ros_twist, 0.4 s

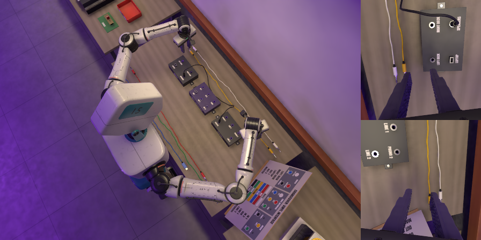R 579 -274 183, 25 -11 -96, 94 -19 27, 36. L 566 393 184, 7 9 -99, -99 -12 -8, 36. Base. Camera 139 -371 1459, 11 29 -95, 84 -53 -6

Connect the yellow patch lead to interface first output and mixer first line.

right_twist: {linear: {x: 0.068, y: -0.109, z: -0.053}, angular: {x: -0.62, y: 0.20, z: 0.24}}
right_gripper: {position: 0.036}
left_twist: {linear: {x: 0.060, y: 0.047, z: -0.050}, angular: {x: 0.47, y: 0.07, z: -0.13}}
left_gripper: {position: 0.036}
cmd_vel: {linear: {x: 0.000, y: 0.000}, angular: {z: 0.000}}
